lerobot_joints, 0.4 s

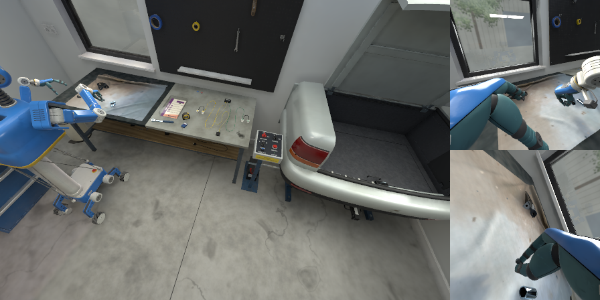R joints 48 16 -41 86 10 -85 26, 652 -29 526, 11 -32 -94, 95 32 0, 0, tips 15 36 125, 16 56 126, 7 44 63. L joints 16 20 20 121 58 -87 18, 540 219 669, 13 -64 -76, -97 8 -23, 96, tips 15 12 123, 21 -106 124, 4 -106 125. Torso joints 549. Base. Camera -599 -1432 1705, 62 6 -78, 19 -98 8
{"right_j1.pos": 47.6, "right_j2.pos": 16.0, "right_j3.pos": -41.0, "right_j4.pos": 85.9, "right_j5.pos": 9.7, "right_j6.pos": -85.0, "right_j7.pos": 25.8, "right_grip.pos": 0, "right_thumb_x.pos": 15.5, "right_thumb_y.pos": 36.5, "right_thumb_z.pos": 124.5, "right_index_x.pos": 16.0, "right_index_y.pos": 56.3, "right_index_z.pos": 125.7, "right_middle_x.pos": 6.5, "right_middle_y.pos": 44.3, "right_middle_z.pos": 63.4, "left_j1.pos": 16.5, "left_j2.pos": 19.9, "left_j3.pos": 19.8, "left_j4.pos": 120.8, "left_j5.pos": 57.9, "left_j6.pos": -87.4, "left_j7.pos": 18.0, "left_grip.pos": 100, "left_thumb_x.pos": 15.1, "left_thumb_y.pos": 11.9, "left_thumb_z.pos": 123.1, "left_index_x.pos": 21.2, "left_index_y.pos": -105.6, "left_index_z.pos": 124.3, "left_middle_x.pos": 4.1, "left_middle_y.pos": -106.2, "left_middle_z.pos": 125.3, "t1.pos": 548.7, "forward.pos": 0.0, "left.pos": 0.0, "turn_left.pos": 0.0}

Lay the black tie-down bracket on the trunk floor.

{"right_j1.pos": 38.6, "right_j2.pos": 29.2, "right_j3.pos": -30.8, "right_j4.pos": 107.1, "right_j5.pos": 27.2, "right_j6.pos": -81.7, "right_j7.pos": 13.1, "right_grip.pos": 0, "right_thumb_x.pos": 17.0, "right_thumb_y.pos": 46.4, "right_thumb_z.pos": 121.5, "right_index_x.pos": 17.5, "right_index_y.pos": 47.2, "right_index_z.pos": 122.7, "right_middle_x.pos": 6.5, "right_middle_y.pos": 44.7, "right_middle_z.pos": 63.3, "left_j1.pos": 31.6, "left_j2.pos": 26.9, "left_j3.pos": 5.1, "left_j4.pos": 100.7, "left_j5.pos": 54.9, "left_j6.pos": -88.2, "left_j7.pos": 1.4, "left_grip.pos": 100, "left_thumb_x.pos": 15.1, "left_thumb_y.pos": 11.9, "left_thumb_z.pos": 123.1, "left_index_x.pos": 21.2, "left_index_y.pos": -105.6, "left_index_z.pos": 124.3, "left_middle_x.pos": 4.1, "left_middle_y.pos": -106.1, "left_middle_z.pos": 125.3, "t1.pos": 548.7, "forward.pos": 0.0, "left.pos": -0.2, "turn_left.pos": 0.0}
